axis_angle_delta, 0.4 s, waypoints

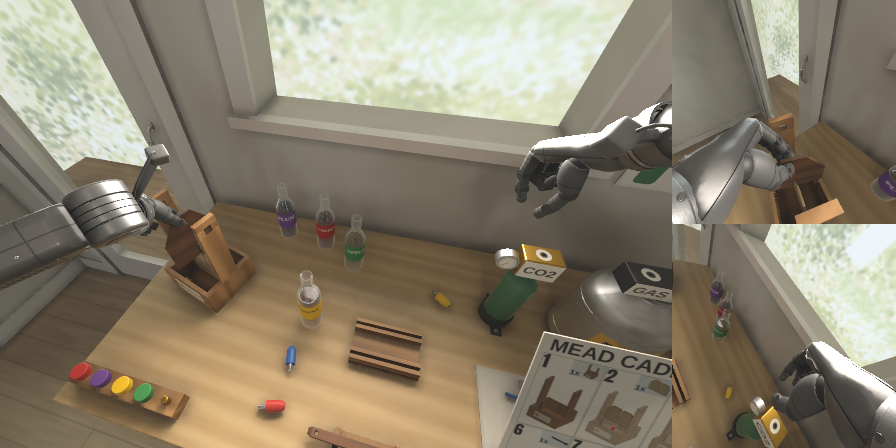R 373 -340 362, 0 0 -100, 99 17 0, 11, tips 15 29 124, 15 65 126, 6 44 74, -10 40 66, -22 39 60. L 512 284 238, 41 -29 -87, -58 -81 0, 1, tips 15 -38 124, 24 -52 126, 6 -54 125, -10 -43 56, -22 -41 51. Base. Head -5 46. Camera 72 -8 656, 69 -6 -72, -9 -100 0

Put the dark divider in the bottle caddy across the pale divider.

right position: 0.0 0.0 0.0; gripper: 1.0; thumb: 0.0 0.1 0.0; index: 0.0 0.0 0.0; middle: 0.0 0.0 0.0; ring: 0.0 0.0 0.0; little: 0.0 0.0 0.0
left position: 0.4 0.0 -5.6; rotation: 0.00 -0.13 0.99 5.9; gripper: 0.0; thumb: 0.3 -1.1 -0.4; index: -0.2 0.7 -0.3; middle: 0.0 0.4 -0.2; ring: 0.0 0.0 0.0; little: 0.0 0.0 0.0
base: 0.0 0.0 0.0
